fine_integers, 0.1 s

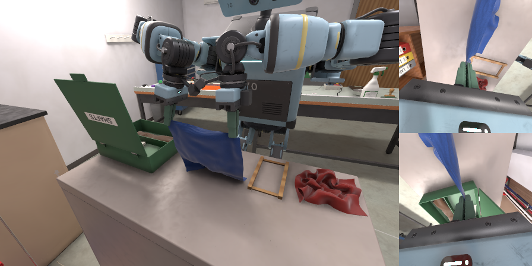R 515 -194 200, 8 -24 -97, 100 0 9, 2. L 514 26 200, 9 7 -99, -100 1 -9, 3. Base. Camera 943 169 420, -78 -45 -44, -48 88 -5
51526,-19373,20031,20655,20387,-1643,195,51394,2601,20026,-21380,21447,-116,256,0,0,0

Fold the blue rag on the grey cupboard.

51525,-19374,21731,20645,20399,-1637,193,51395,2601,21726,-21374,21460,-111,513,0,-11,0
